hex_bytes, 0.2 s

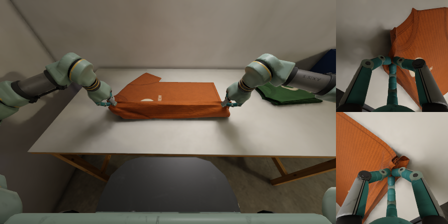R 299 405 419, 0 94 33, 0 33 -94, 3, tips 0 -11 144, 8 3 143, -9 3 143. L -290 404 423, 0 94 33, 1 -33 94, 3, tips 0 11 144, 8 -4 143, -9 -3 143. Base. Head 0 48. Camera 1299, 0 75 67, 100 0 0

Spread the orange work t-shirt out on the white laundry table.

7FD8A88137DA8027FFF028008008008008008008008008007F875881B800800800F15800800800800800800800800800800800800800800
